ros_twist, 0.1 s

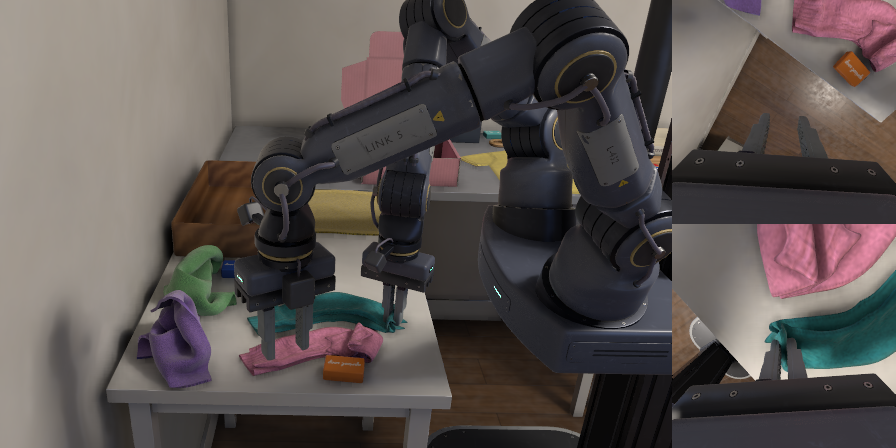R 358 82 786, 0 0 -100, 89 -45 0, 7. L 526 336 911, 0 0 -100, -88 -48 0, 35. Base. Camera 489 971 1371, -3 -91 -42, -100 2 3

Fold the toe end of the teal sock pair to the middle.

right_twist: {linear: {x: 0.016, y: -0.006, z: 0.000}, angular: {x: 0.00, y: 0.00, z: 0.00}}
right_gripper: {position: 0.008}
left_twist: {linear: {x: 0.000, y: 0.000, z: 0.000}, angular: {x: 0.00, y: 0.00, z: 0.00}}
left_gripper: {position: 0.035}
cmd_vel: {linear: {x: 0.000, y: 0.000}, angular: {z: 0.00}}
